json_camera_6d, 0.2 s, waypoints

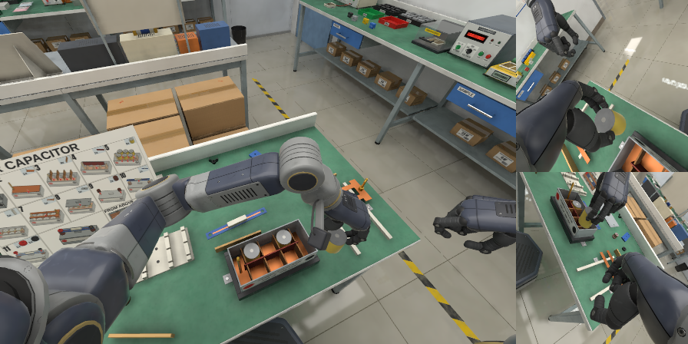R 407 143 452, 0 64 77, -86 -39 33, 13, tips 17 27 106, 17 66 108, 6 44 74, -10 40 66, -22 40 59. L 177 141 481, -1 64 77, -100 -7 5, 37, tips 14 -19 124, 24 -71 125, 7 -71 125, -10 -42 56, -22 -42 51. Base. Head 6 50. Camera 647, 0 -64 -77
{"right": {"position": [0.407, 0.143, 0.452], "rotation": [-0.511, 0.661, -0.549, -0.860, -0.392, 0.328], "gripper": 0.013, "thumb": [0.017, 0.027, 0.106], "index": [0.017, 0.066, 0.108], "middle": [0.006, 0.044, 0.074], "ring": [-0.010, 0.040, 0.066], "little": [-0.022, 0.040, 0.059]}, "left": {"position": [0.177, 0.141, 0.481], "rotation": [-0.087, 0.765, -0.639, -0.996, -0.070, 0.051], "gripper": 0.037, "thumb": [0.014, -0.019, 0.124], "index": [0.024, -0.071, 0.125], "middle": [0.007, -0.071, 0.125], "ring": [-0.010, -0.042, 0.056], "little": [-0.022, -0.042, 0.051]}, "base": [0.000, 0.000, 0.000], "head": [0.110, 0.874]}

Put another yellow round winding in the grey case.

{"right": {"position": [0.407, 0.143, 0.451], "rotation": [-0.511, 0.662, -0.549, -0.860, -0.392, 0.328], "gripper": 0.013, "thumb": [0.018, 0.027, 0.106], "index": [0.018, 0.066, 0.107], "middle": [0.006, 0.044, 0.074], "ring": [-0.010, 0.040, 0.065], "little": [-0.021, 0.040, 0.059]}, "left": {"position": [0.181, 0.158, 0.489], "rotation": [-0.099, 0.763, -0.639, -0.995, -0.075, 0.065], "gripper": 0.022, "thumb": [0.016, -0.037, 0.120], "index": [0.023, -0.063, 0.123], "middle": [0.006, -0.062, 0.122], "ring": [-0.011, -0.043, 0.056], "little": [-0.021, -0.041, 0.051]}, "base": [0.000, 0.000, 0.000], "head": [0.110, 0.874]}
